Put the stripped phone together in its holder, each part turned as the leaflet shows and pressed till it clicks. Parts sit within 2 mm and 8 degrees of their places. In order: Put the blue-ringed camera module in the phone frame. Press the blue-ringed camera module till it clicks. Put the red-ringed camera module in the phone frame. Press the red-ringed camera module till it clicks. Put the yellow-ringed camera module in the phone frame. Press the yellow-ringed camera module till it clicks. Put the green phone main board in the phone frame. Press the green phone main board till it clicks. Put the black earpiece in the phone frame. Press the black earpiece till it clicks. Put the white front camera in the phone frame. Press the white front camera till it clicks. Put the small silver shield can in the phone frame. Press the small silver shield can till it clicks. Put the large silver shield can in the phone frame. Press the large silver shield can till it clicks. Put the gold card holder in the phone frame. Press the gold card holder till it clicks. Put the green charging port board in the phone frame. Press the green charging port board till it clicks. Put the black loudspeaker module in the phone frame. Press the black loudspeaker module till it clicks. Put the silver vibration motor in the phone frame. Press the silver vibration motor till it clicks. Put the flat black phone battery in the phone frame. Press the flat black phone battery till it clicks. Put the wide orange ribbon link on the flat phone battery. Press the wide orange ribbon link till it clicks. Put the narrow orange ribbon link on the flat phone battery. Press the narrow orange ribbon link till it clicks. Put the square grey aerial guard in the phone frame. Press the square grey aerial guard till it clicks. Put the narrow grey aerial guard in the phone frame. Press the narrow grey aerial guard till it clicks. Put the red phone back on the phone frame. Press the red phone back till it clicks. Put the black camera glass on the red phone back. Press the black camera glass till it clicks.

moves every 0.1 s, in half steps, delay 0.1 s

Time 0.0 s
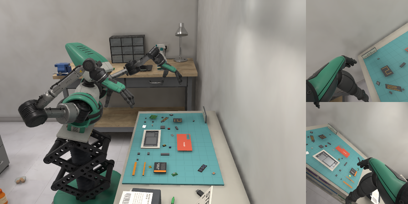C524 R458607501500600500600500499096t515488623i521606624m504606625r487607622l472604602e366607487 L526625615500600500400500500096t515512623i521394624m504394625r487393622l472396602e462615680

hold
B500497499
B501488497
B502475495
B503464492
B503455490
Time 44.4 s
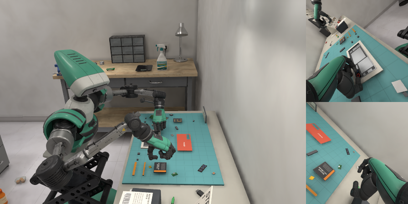C524 R503649450500600500600500510016t517525606i517569607m506543574r490540566l478539560e407636423 L500680558500600500509500600004t518467607i518439608m506457573r490460565l479461558e459648649

Li501505500
L500500502496500501500i501505500
Lt500499500i501505500
L500500500498500500500t500498500i500505500
L500500500498500500500t500497500
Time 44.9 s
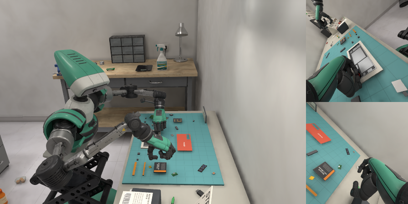C524 R503649450500600500600500510016t517525606i517569607m506543574r490540566l478539560e407636423 L500680558499600498509502600000t518463607i519447608m507457574r490460566l479461560e458649650

L499500502496500501500t500496500
Lt500496499
L500502500t500500499i500501499
L500506500t500498498i501503498m500500498r500500498l500500499
L500510500m500500497r500500497l500500497
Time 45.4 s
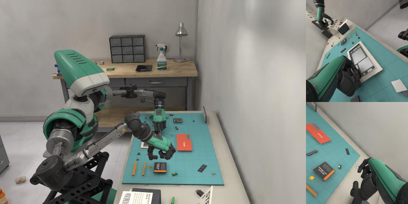C524 R503648450500600500600500510016t517525606i517569607m506543574r490540566l478539560e407636423 L500681558499600496509504600000t518461607i519449608m507457574r490460566l479461560e458650650

L499512502t500496498i500503498m500500497r500500497
L499516502t501494498i501505498m500500497r500500497l501500497
L499518502t501494498i501506498m500500497r500500497
L499522502m500500497r500500497l501499498
L499526502m500500497r500500497l500499498
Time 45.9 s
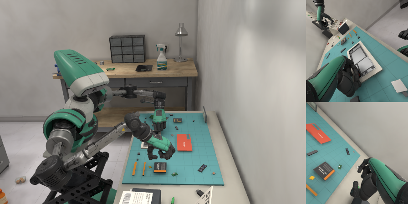C524 R503648450500600500600500510016t517525606i517569607m506543574r490540566l478539560e407636423 L500681558499600495508505600000t517460605i520450606m507457569r490460561l479461556e457650650

L499530502m500500497l500500498
L499534502m500500497r500499497l500500498
L499538504m500500497l500499498
L502500501m500499498
R504502501 Lm500499498r500499498l500499499
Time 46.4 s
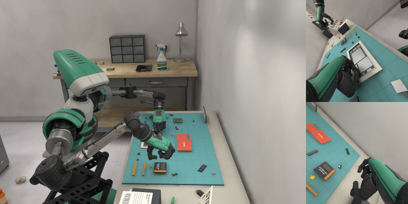C524 R502648450500600500600500510016t517525606i517569607m506543574r490540566l478539560e407636422 L500682558500600495508505600000t517460604i520450606m507457564r490459558l479460552e458650650

L502504500m500499499l500499499
L499504502500500498500t501494497i501505497m500499499r499499499
Lr499498499
hold
L498498500
